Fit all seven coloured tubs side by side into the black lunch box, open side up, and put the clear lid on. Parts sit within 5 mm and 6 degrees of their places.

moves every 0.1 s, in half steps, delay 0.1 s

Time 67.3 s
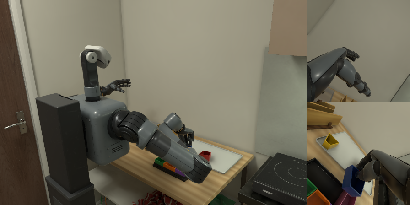C518 R533674562516599494559495580000t516541623i524554625m506554624r487542557e534643457 L448606648597509477476532408096t517513622i529394623m506393625r482393621e373667570

R489532486497506500500
R497520497
R500508500
hold
hold
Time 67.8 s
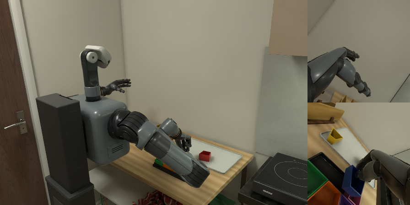C518 R532679560516598493562496579000t516541623i524554625m506554624r487542557e532644456 L448606649597509477476532408096t517513622i529394624m506393625r482393621e373667570

hold
Rt508535481i498478490r500501499
hold
hold
R500502500501504501500
R499506501504508501500
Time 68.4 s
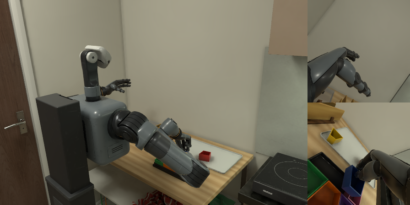C518 R532679560516598493562496579000t516541624i524554625m506554624r486543556e532645456 L448606649597509477476532408096t517513622i529394623m506393625r482393621e373667570

R499510501506512503500
R500512500
R500512500
R500512500
R500510497
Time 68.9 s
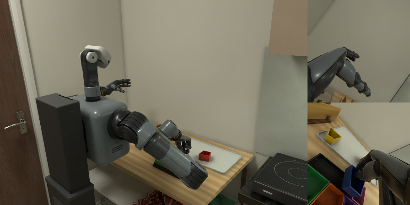C518 R532681560514599495567495574000t516541624i524554625m506554624r486543556e531647456 L448606649597509477476532408096t517513622i529394623m506393625r482393621e373667570

R499510496
R499510496
R499510496
R499510496
R500512497
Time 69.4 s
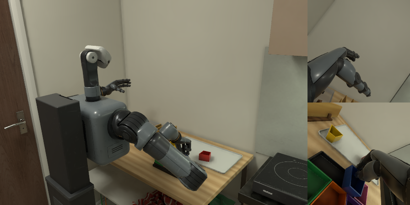C518 R532684560514599495566495575000t516541624i524554625m506554624r486543556e530647455 L448606649597509477476532408096t517513622i529394623m506393625r482393621e373667570

R499512499
R499512499
R500510500
R500512500
R500512500
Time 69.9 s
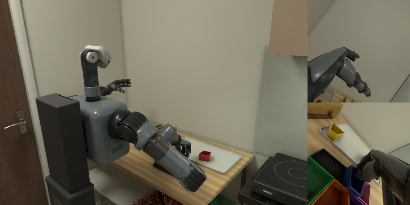C518 R531687559514599495566495575000t516541624i524554625m506554624r486543556e529648454 L448606649597509477476532408096t517513622i529394624m506393625r482393621e373667570

R501512499
R501510499
R500510500
R500510500
R500508500
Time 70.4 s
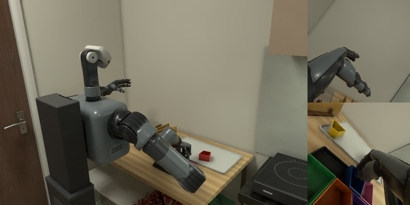C518 R532691559514599495567495574000t516541624i524554625m506554624r486543556e528649454 L448606649597509477476532408096t517513622i529394623m506393625r482393621e373667570

R500506500
R500506500
hold
R500500500500500500500
hold
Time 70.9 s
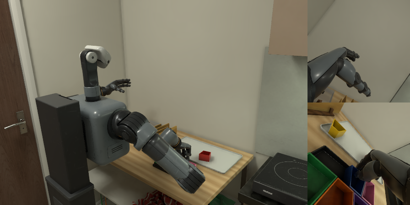C518 R532691559514599495567494574000t516541624i524553625m506554624r486543556e528649454 L448606648597509477476532408096t517513622i529394623m506393625r482393621e373667570

hold
hold
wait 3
Re516482504
Re538456509
R501500501e551436514
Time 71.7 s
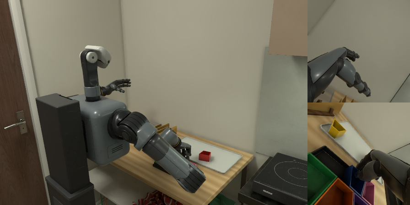C518 R532691559514599495567494574000t516541624i524554625m506554624r486543556e529648454 L448606648597509477476532408096t517513622i529394623m506393625r482393621e373667570

Re550430518
R503498500e544430521
Rt507535481i498478489e540432522
R501498501501502501500e534434525
Re529436528
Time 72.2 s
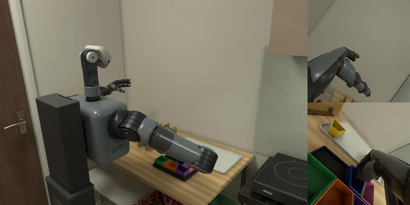C518 R532691559514599495566494575000t516541624i524554625m506554624r486543556e542630459 L448606649597509478476532408096t517513622i529394623m506393625r482393621e373667570

Re524436529
R500496500e520438528
Re517436531
Re513440535
R500498503e510442535
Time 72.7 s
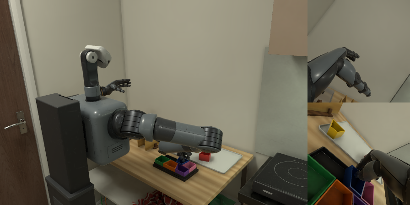C518 R532691559514599495567494574000t516541624i524553625m506554624r486543556e549610468 L448606648597509478476532408096t517513622i529394623m506393625r482393621e373667570

Re507442532
Re505444538
R500498503e500442542 Le501500499
R499498504e498438545
R500498503503500500500e492444545
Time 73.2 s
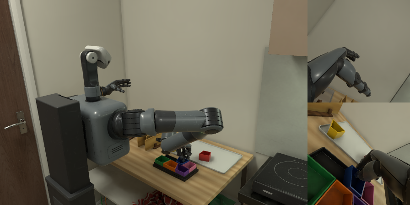C518 R532691559514599494567495574000t516541624i524553625m506554624r486543556e550597477 L448606648597509478476532408096t517513622i529394623m506393625r482393621e373668570

Rt504524490i499485494m500490495e491448541
R500498503500500500500t501506498i500496499m500497499e492462531
Rt500499500i500501500m500501500e496480516
Rt500499500i500501500m500501500
Rt500499500i500502500m500502500
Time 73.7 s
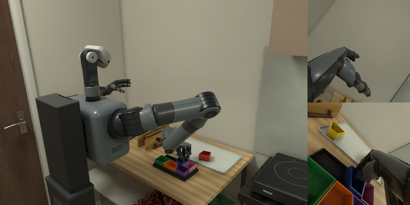C518 R532691559514599495567494574000t516539624i524554626m506555625r486543556e548586485 L448606649597509477476532408096t517513622i529394623m506393625r482393621e373667570

R499500499t500499499i500503499m500502499
Rt501494499i501508500m500507500r500499502
Rt501491499i501508499m500508500r500499505
Rt501494500m500505501r500499505
Rr500499505
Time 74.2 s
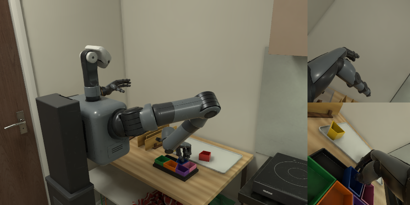C518 R532691559514599495567494574012t516533623i525561625m506561624r487542558e548586485 L448606649597509477476532408096t517513622i529394623m506393625r482393621e373667570

Rr500499505
Rr500499504
Rr500499503
R500498500
R500494500
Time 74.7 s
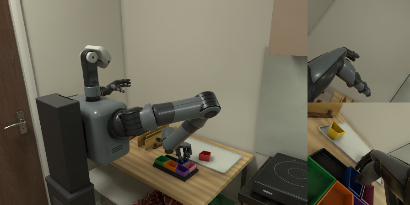C518 R532691559514599495567494574017t517530623i525564624m506563625r487540566e548586485 L448606649597509477476532408096t517513622i529394623m506393625r482393621e373667570

R500482500
R500468503500502500500
R500454508501512501500e493470501
R497450514501524501500
R495458528501532501500
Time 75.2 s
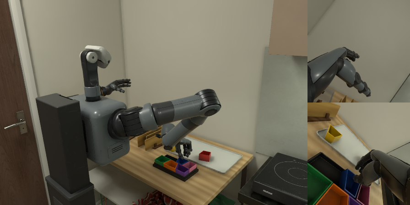C518 R532685560513599495570494571017t517530623i525564624m506563625r487540566e547582484 L448606648597509477476532408096t517513622i529394623m506393625r482393621e373667570

R492468540501534501500
R491478541501536501500
R492486540503538503500
R493492535504536501500e484506554
R493494533503536500500e482506553
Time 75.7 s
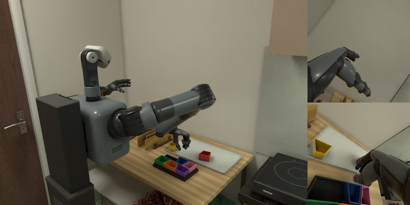C518 R530677569509599493589495545017t517530623i525564624m506563625r487540566e544581496 L448606649597509478476532408096t517513622i529394623m506393625r482393621e373667570

R493494533503536500500e482510550
R493496533501538501500e482514547
R493498530504538501500e482514541
R495500528504536501500
R496500527503536500500
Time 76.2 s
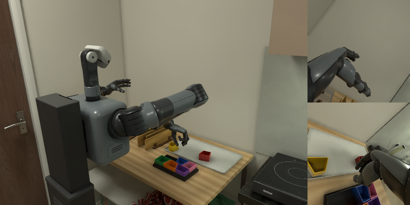C518 R528676578506600493599495512017t517530623i525564624m506563625r487540566e539584509 L448606649597509478476532408096t517513622i529394623m506393625r482393621e373667570

R495500528503536500500
R493500530503536500500
R493500530503536500500
R493500530503536497500
R495500531503536497500
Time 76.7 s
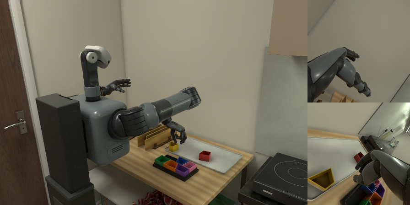C518 R527676586504600494597495478017t517530623i525564624m506563625r487540566e534589519 L448606649597509478476532408096t517513622i529394623m506393625r482393621e373668570

R493502535503536500500e465518539
R493506535503536500500
R492506540503538497500
R492512540503536497500
R493522535503532497500
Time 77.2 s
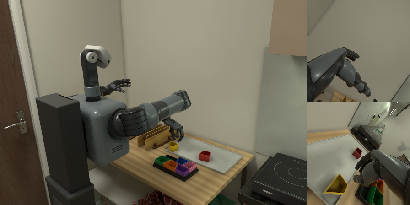C518 R525677595504600495584494446017t517530623i525564624m506563625r487540566e523596530 L448606648597509478476532408096t517513622i529394624m506393625r482393621e373667570

R495528526501526499500
R497524514501518499500
R500516503501510499500
R501508499501504499500
hold
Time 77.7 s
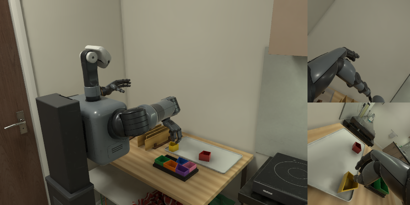C518 R524683601504600495570494429017t517530623i525564624m506563625r487540566e513605537 L448606649597509478476532408096t517513622i529394623m506393625r482393621e373667570

hold
hold
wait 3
R500506500
R501512501503500500500
R501522501
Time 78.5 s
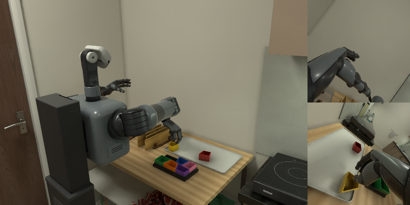C518 R524684601505600496570494429017t517530623i525564624m506563625r487540566e513606537 L448606649597509477476532408096t517513622i529394623m506393625r482393621e373667570

R503528500
R500530500500498500500
R500526500t500503500i500499500m500497500
R500518500t500505500i500496500m500494500
R500510500
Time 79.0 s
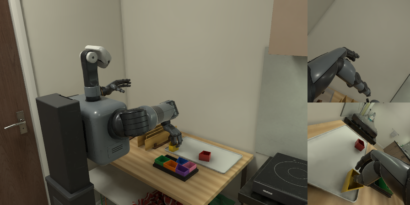C518 R524691601504600496571494429014t517531624i525563624m506562625r487540566e511611537 L448606649597509477476532408096t517513622i529394624m506393625r482393621e373667570

R500506500t500504500i500496500m500494499
R500502500t500504500i500496500m500494499
Rt500504500i500496500m500495500
Rt500504500i500496500m500496500
Rt500499500i500496500m500501500
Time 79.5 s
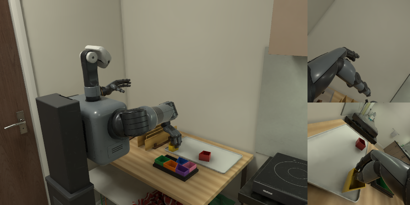C518 R524692602504600497571495429001t517537624i524557624m506553625r487540566e510611537 L448606649597509477476532408096t517513622i529394623m506393625r482393621e373667570

Rt500501500i500499500m500499500
Rt501515495i500494498m500493497r500500499
Rt504529488i499489495m500486493r500500497
Rt505536481i499483492m500483490
Rt505534481m500483489r500500497
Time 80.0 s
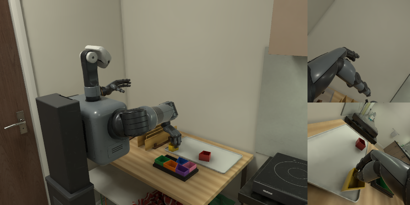C518 R524692602504600497571495429000t517540623i524555624m506552625r487540565e510611537 L448606649597509477476532408096t517513622i529394623m506393625r482393621e373667570

R500496500t505534481i499482491m500482489r500500497
R500484500r500500497
R500466500r500500497
R500446500500496500500e521456493
R499436499500490500500r500501497e527446490
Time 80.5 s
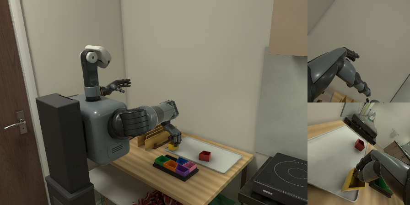C518 R524687602505600497571495430000t517541623i524555624m506552624r487540560e513606537 L448606649597509477476532408096t517513622i529394623m506393625r482393621e373667570

R499446496500478500500
R497462492500466500500
R497474489500462500500r500501499
R497478486500462500500
R496482482500462500500
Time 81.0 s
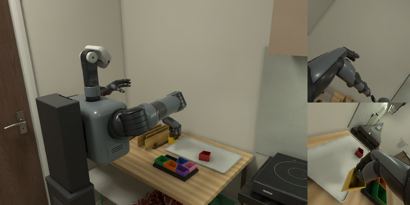C518 R524676600505600498585494447000t517541623i524555624m506552624r487541557e521597532 L448606649597508477476532408096t517513622i529394623m506393625r482393621e373668570

R494486480499462501500
R494490480499462501500e527470473
R494492483500462500500e524470473
R496494484500462500500e524474470
R496496484500462500500
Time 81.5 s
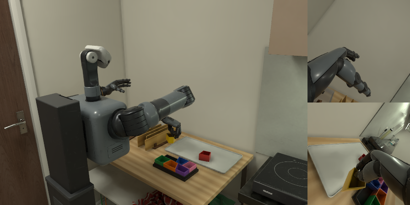C518 R522673595506600500598495481000t517541623i524555624m506552624r487542557e529588524 L448606649597509477476532408096t517513622i529394623m506393625r482393621e373667570

R496496484500462500500
R497496483500462500500
R497496483500462500500
R496498484500462500500
R494498486500462500500e517482469
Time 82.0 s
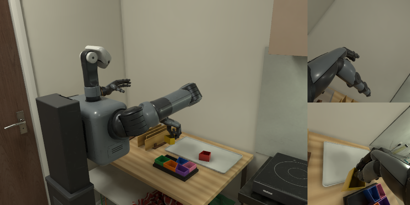C518 R521672591505600502598494517000t517541623i524555624m506552624r487542557e535584515 L448606649597509477476532408096t517513622i529394623m506393625r482393621e373668570

R497498486500462500500e517480466
R497498486500462500500e518484462
R497500486500462500500e518490462
R497500486500464500500e517492463
R497500486501462501500e515494462
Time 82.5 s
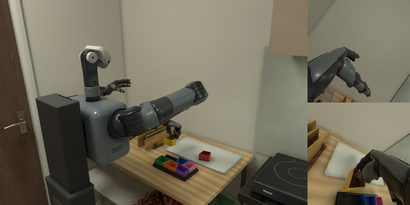C518 R520672587505600503586494551000t517541623i524555624m506552624r487542557e540580506 L448606649597509477476532408096t517513622i529394624m506393625r482393621e373668570

R497500486501462501500
R498500484500462500500
R497500486500462500500
R497500486500462500500
R496500484500462500500e508492460
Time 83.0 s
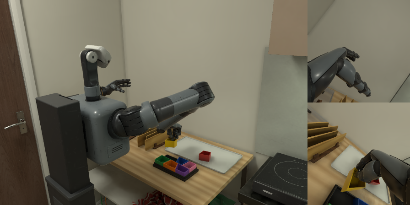C518 R519672583503600505563494578000t517541623i524555624m506552624r487542557e544578495 L448606649597509477476532408096t517513622i529394623m506393625r482393621e373667570

R496500484500462500500
R497500486500462500500
R498502484499462501500
R497502483499462501500t506533482r500501499
R496500484500462500500
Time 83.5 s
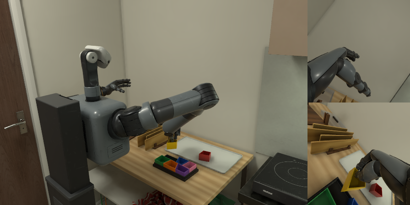C518 R517672579501600505531495595000t517541623i524555624m506552624r487542557e546577485 L448606649597509477476532408096t517513622i529394623m506393625r482393621e373668570

R496500484500462500500e500490477
R496502484500462500500e498486482
R496502482500462500500e496486487
R494504480499462501500
R494504480499462501500
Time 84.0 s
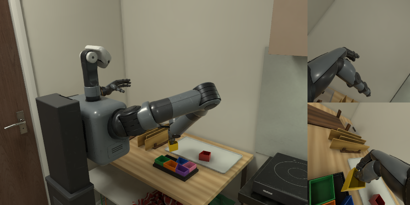C518 R516672575500600505496495600000t517541623i524555624m506552624r486543556e546575479 L448606649597509477476532408096t517513622i529394623m506393625r482393621e373667570

R494508480499462501500
R494510480500462500500
R494514480500462500500
R497518489500466500500
R499522493500470500500
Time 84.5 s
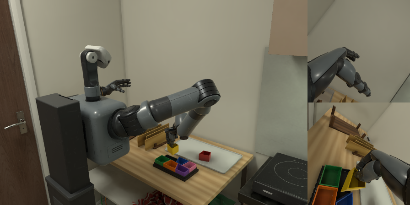C518 R514675569497600505461495592000t517541623i524555624m506552624r486543556e545572479 L448606649597509477476532408096t517513622i529394623m506393625r482393621e373667570

R500518497499478501500
R500512500499486501500
hold
R499502499500498500500
hold
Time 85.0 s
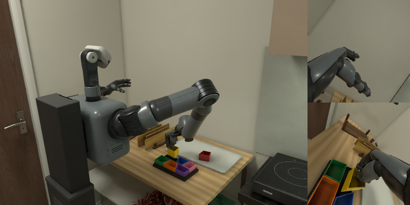C518 R514679569496600504445495583000t517541623i524555624m506552624r486543556e545573483 L448606649597509477476532408096t517513622i529394623m506393625r482393621e373667570

hold
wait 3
R500500500501498499500
R499504496501492499500
R499510493500490500500
R499512493500490500500
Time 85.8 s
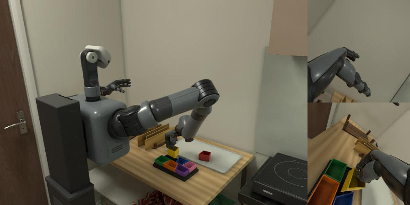C518 R514679568496600504442494581000t517541623i524555624m506552624r486543556e545574483 L448606649597509477476532408096t517513622i529394623m506393625r482393621e373667570

R499510496500490500500
R499508499
R500510500m500481488
R500512497
R501512496
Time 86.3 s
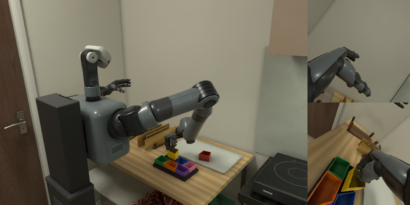C518 R514682567496600504438494578000t517541623i524555624m506552624r486543556e545575484 L448606649597509477476532408096t517513622i529394623m506393625r482393621e373667570

R501510496
R500508494
R500510494
R500510494
R501510496
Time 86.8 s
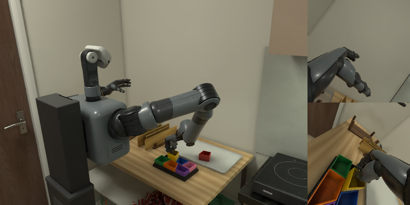C518 R514685566496600504438494578000t517541623i524555624m506552624r486543556e546578484 L448606649597509477476532408096t517513622i529394623m506393625r482393621e373667570

R500510497
R499512499
R500512500
R501512499
R501512499
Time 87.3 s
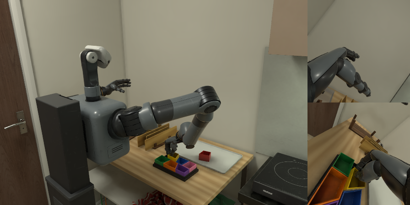C518 R514688565496600504438494578000t517541623i524555624m506552624r486543556e547580484 L448606649597509477476532408096t517513622i529394623m506393625r482393621e373667570

R501510499
R500510500
R500510500
R501510499
R501508499
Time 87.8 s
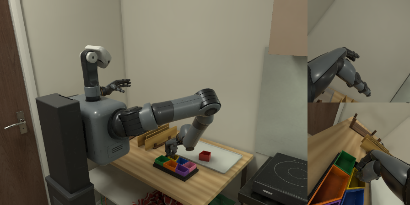C518 R514691565496600504438494578000t517541623i524555624m506552624r486543556e548584484 L448606649597509477476532408096t517513622i529394623m506393625r482393621e373667570

R500506500
R500504500
hold
hold
Rt503519492i499490496m500489494
